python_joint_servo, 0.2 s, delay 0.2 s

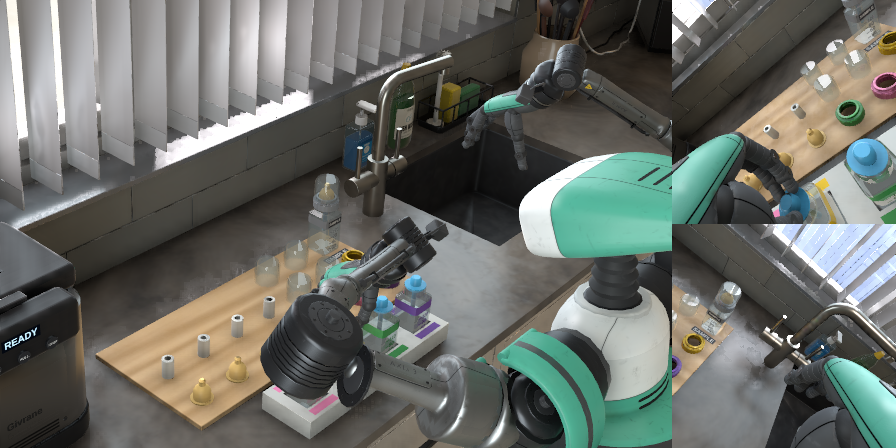R joints 137 81 -95 112 -91 87 -149, 463 -347 254, 0 0 -100, 100 0 0, 96, tips 15 -12 123, 21 106 124, 4 106 125, -13 107 122, -28 104 102. L joints 136 50 -110 134 77 -76 86, 420 98 128, 0 0 -100, -100 -1 0, 15, tips 15 -31 124, 24 -60 125, 6 -61 125, -10 -43 56, -22 -42 51. Torso joints 232. Base. Camera -423 1208 1131, 53 -67 -51, -76 -65 7
right.servo_j([2.388, 1.410, -1.656, 1.948, -1.589, 1.516, -2.605])
right.gripper.move(0.096)
right.move_thumb(0.015, -0.012, 0.123)
right.move_index(0.021, 0.106, 0.124)
right.move_middle(0.004, 0.106, 0.125)
right.move_ring(-0.013, 0.107, 0.122)
right.move_little(-0.028, 0.104, 0.102)
left.servo_j([2.381, 0.864, -1.923, 2.339, 1.343, -1.328, 1.508])
left.gripper.move(0.015)
left.move_thumb(0.015, -0.031, 0.124)
left.move_index(0.024, -0.060, 0.125)
left.move_middle(0.006, -0.061, 0.125)
left.move_ring(-0.010, -0.043, 0.056)
left.move_little(-0.022, -0.042, 0.051)
torso.move(0.232)
base.move(0.000, 0.000, 0.000)

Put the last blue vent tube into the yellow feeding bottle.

left.servo_j([2.379, 0.868, -1.925, 2.339, 1.339, -1.326, 1.506])
left.gripper.move(0.026)
left.move_thumb(0.015, -0.027, 0.124)
left.move_index(0.024, -0.068, 0.125)
left.move_middle(0.006, -0.067, 0.125)
left.move_ring(-0.010, -0.041, 0.060)
left.move_little(-0.022, -0.041, 0.053)
